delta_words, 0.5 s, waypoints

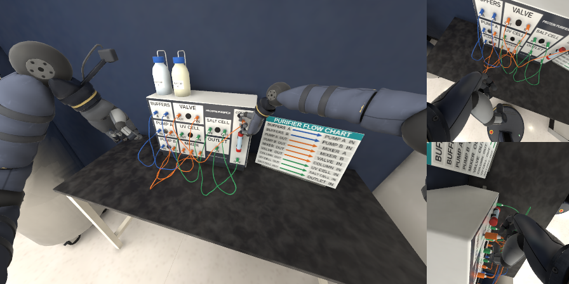R 115 295 572, -67 35 65, 29 93 -21, 14, tips 17 26 106, 17 67 108, 6 44 75, -10 41 63, -22 40 56. L -207 224 336, 62 75 -23, 32 -51 -80, 21, tips 16 -22 106, 17 -72 107, 6 -43 74, -10 -40 66, -22 -39 60. Base. Head 4 34. Camera 624, 0 56 83, 100 0 0

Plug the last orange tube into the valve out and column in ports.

R right 7 up 1 away 4 tipaway 4 cw 12 tipright 3 open 1i500501500m500500501r500499503l500500503 L away 1 open 1t500500500i499499500m500499501r500500500l500500499 B500500500 E499501
